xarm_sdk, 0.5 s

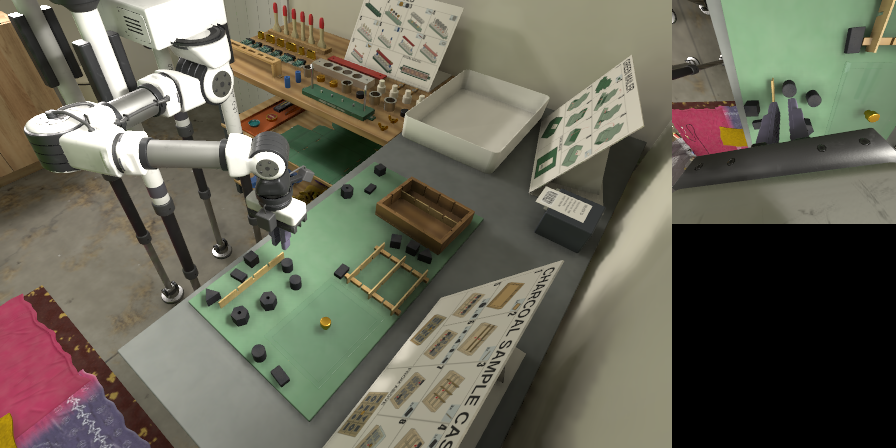R 600 -175 900, 0 0 -100, 99 11 0, 13. Base. Camera 995 -563 1526, -38 58 -72, 82 56 2
arm.set_servo_cartesian([599.6, -174.6, 899.7, 179.8, 0.0, 96.1])
arm.set_gripper_position(103)
base.move(0.0, 0.0, 0.0)

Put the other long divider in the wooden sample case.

arm.set_servo_cartesian([568.2, -230.0, 871.4, 179.9, 0.1, 83.4])
base.move(-0.1, 0.0, 0.0)
